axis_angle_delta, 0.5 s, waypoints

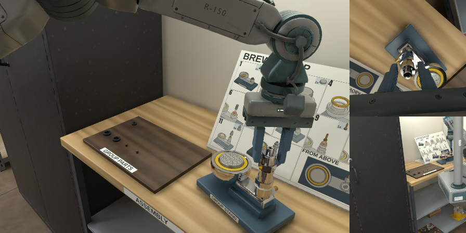R 715 -52 157, -1 0 -100, -94 34 0, 35. Camera 412 -429 468, 26 85 -45, 96 -29 0

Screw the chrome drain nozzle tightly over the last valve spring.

position: 0.0 0.0 0.0; rotation: 0.00 0.01 1.00 66.9
